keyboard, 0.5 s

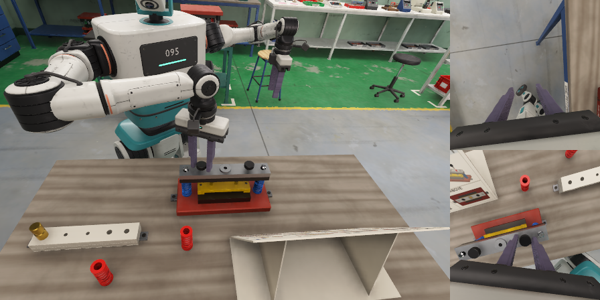R -32 488 491, 0 100 1, -96 0 30, 37. L 247 464 945, 0 100 0, 11 0 -99, 60. Base. Camera 643, 5 66 75, 100 -7 0

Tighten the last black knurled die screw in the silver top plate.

R> f1 q58
